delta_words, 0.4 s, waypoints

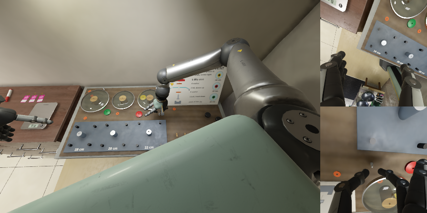R -6 675 361, -9 100 -2, -98 -9 -19, 20, tips 0 -20 145, 23 99 132, 0 18 146, -23 99 132. L -573 450 157, 0 100 0, 92 0 38, 126, tips 0 76 145, 23 -74 147, 0 -74 147, -23 -74 147. Base. Camera 756, 0 86 51, 100 0 0

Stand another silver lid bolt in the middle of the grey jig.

R left 1 down 46 away 5 tipaway 1 open 1t500500500i500503497m500500500r500503497 L down 1 tipaway 0 B500500500
